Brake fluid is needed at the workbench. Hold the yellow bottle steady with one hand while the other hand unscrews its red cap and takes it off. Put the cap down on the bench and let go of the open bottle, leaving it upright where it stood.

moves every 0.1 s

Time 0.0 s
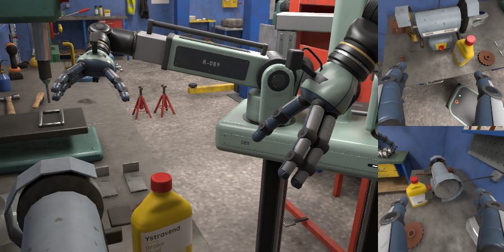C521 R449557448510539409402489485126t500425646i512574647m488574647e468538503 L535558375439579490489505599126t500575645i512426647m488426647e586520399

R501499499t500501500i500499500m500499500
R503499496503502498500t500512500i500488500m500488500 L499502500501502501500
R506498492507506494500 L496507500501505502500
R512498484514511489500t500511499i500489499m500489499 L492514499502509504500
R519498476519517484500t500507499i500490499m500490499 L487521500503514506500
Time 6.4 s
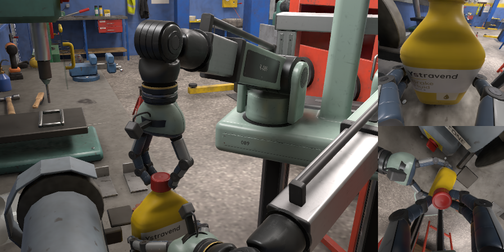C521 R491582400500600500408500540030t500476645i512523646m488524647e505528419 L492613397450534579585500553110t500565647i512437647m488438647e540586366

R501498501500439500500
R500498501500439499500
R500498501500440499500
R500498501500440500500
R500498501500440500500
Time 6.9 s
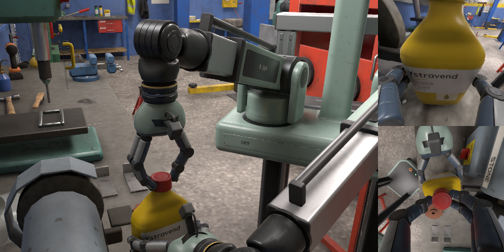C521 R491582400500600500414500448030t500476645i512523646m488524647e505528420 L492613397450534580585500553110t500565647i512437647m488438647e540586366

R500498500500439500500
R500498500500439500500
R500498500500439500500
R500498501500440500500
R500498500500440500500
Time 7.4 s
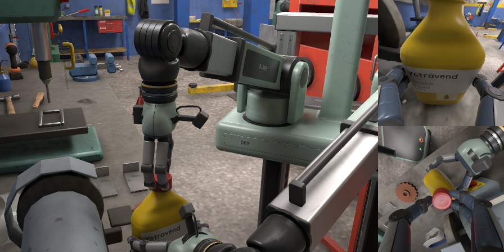C521 R491582400500600500492500400030t500476645i512523646m488524647e505528420 L492613397450534580585500553110t500565647i512437647m488438647e540586366

R500498500500440500500
R500498500501439500500
R500498500501439500500
R500498500500439500500
R500498500500440500500
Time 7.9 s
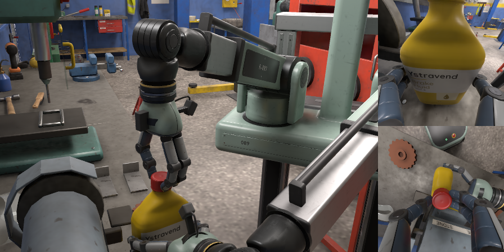C521 R490582400500600500577500436030t500477645i512523646m488524647e504528420 L492613397450534580585500553110t500565647i512437647m488438647e540586366

R500498500500440500500
R500498499500440501500
R501498499500442500500
R501497499500447500500
R501495500500454500500
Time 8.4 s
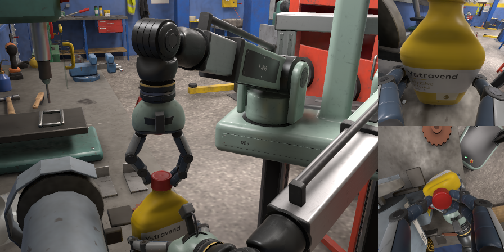C521 R490582400500600500599500513030t500477645i512523646m488524647e504527419 L492613397450534580585500553110t500565647i512437647m488438647e540586366

R501495500500464501500
R501495500500473501500
R501497500500484500500
hold
hold
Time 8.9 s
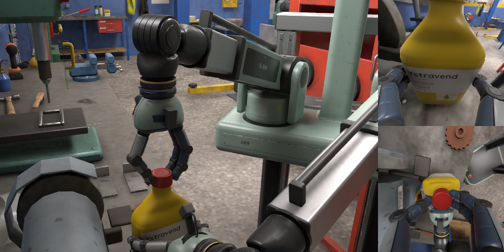C521 R490580400500600500582500557030t500477645i512523646m488524647e504526419 L492613397450534580585500553110t500565647i512437647m488438647e540587366

hold
R500493500
R500486501500501500500
R495476506500504500500
R489470513500509500500
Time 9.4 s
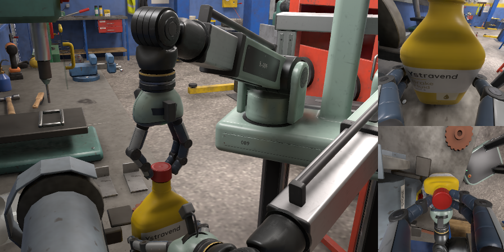C521 R490576400500600500583500556030t500477645i512523646m488524647e504523419 L492613397450534580585500553110t500565647i512437647m488438647e540587366

R479475523500519500500
R472485531500528500500
R470496534500535500500
R472501532500537500500
R475503528501538500500
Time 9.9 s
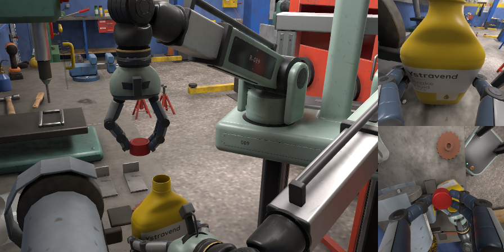C521 R479570411500600499598500522030t500477645i512523646m488524647e494518430 L492613397450534580585500553110t500565647i512437647m488438647e540587366

R477503526501537500500 Lt500475501i500522502
R478503525501537501500
R478503525500537501500
R479504524500538501500t500523491m500481493
R479505524500538500500
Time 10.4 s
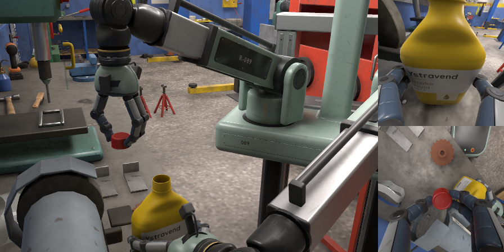C521 R467572424500600500591500458030t500477645i512523646m488524647e486520439 L492613397450534580585500553110t500565646i512437647m488438647e540587366

R479507524501537500500
R478511524501537500500
R478517524501537501500
R479525523500537501500
R483538521500534501500
